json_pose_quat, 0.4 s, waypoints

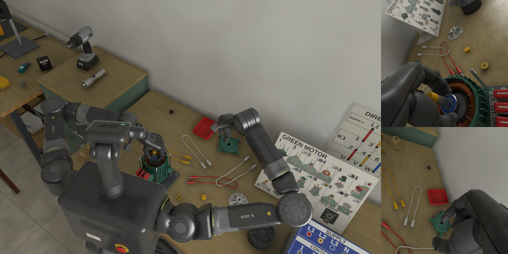R 419 -249 352, 0 -1 -100, 82 57 0, 16, tips 15 25 125, 16 69 126, 7 43 74, -10 41 66, -21 39 60. L 342 16 175, 0 -2 -100, -26 97 -2, 29, tips 15 -20 124, 24 -64 125, 7 -64 125, -10 -42 57, -22 -41 52. Base. Camera -330 -319 1225, 64 18 -75, 32 -94 5
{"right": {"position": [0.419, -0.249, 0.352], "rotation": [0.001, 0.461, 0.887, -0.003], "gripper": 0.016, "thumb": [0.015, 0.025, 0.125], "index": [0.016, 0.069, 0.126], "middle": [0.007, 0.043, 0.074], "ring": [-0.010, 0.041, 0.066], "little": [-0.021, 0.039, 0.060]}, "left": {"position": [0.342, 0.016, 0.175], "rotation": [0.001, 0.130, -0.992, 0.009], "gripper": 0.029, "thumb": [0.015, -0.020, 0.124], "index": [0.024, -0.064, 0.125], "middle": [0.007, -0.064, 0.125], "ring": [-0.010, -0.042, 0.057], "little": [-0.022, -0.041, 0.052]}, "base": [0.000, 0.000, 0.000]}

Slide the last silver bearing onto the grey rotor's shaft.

{"right": {"index": [0.015, 0.068, 0.126], "ring": [-0.010, 0.040, 0.065]}, "left": {"rotation": [0.000, 0.129, -0.992, 0.009], "gripper": 0.026, "thumb": [0.015, -0.021, 0.124], "little": [-0.021, -0.041, 0.053]}}
